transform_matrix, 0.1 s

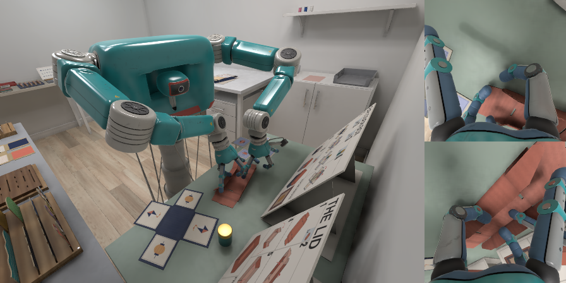R 378 50 20, 34 13 -93, 88 31 37, 21, tips 0 -17 111, 93 0 112, 0 17 111, -96 0 108. L 403 177 16, 4 21 -98, 100 -9 2, 22, tips 0 17 111, 94 0 110, 0 -18 111, -96 0 109. Base. Camera 760 -350 508, -67 53 -52, 65 76 -5
right matrix: -0.333 0.878 0.345 0.378 0.943 0.308 0.127 0.050 0.005 0.367 -0.930 0.020; gripper: 0.021; thumb: 0.000 -0.017 0.111; index: 0.093 0.000 0.112; middle: 0.000 0.017 0.111; ring: -0.096 0.000 0.108
left matrix: 0.085 0.996 0.036 0.403 0.974 -0.091 0.206 0.177 0.209 0.017 -0.978 0.016; gripper: 0.022; thumb: 0.000 0.017 0.111; index: 0.094 0.000 0.110; middle: 0.000 -0.018 0.111; ring: -0.096 0.000 0.109
base: 0.000 0.000 0.000

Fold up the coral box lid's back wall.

right matrix: -0.325 0.865 0.381 0.376 0.946 0.295 0.136 0.049 0.005 0.405 -0.914 0.018; gripper: 0.031; thumb: 0.000 -0.027 0.119; index: 0.096 0.000 0.109; middle: 0.000 0.018 0.111; ring: -0.097 0.000 0.108
left matrix: 0.092 0.995 0.031 0.402 0.960 -0.097 0.263 0.181 0.265 0.005 -0.964 0.007; thumb: 0.000 0.018 0.112; index: 0.096 0.000 0.108; middle: 0.000 -0.018 0.112; ring: -0.079 0.000 0.120
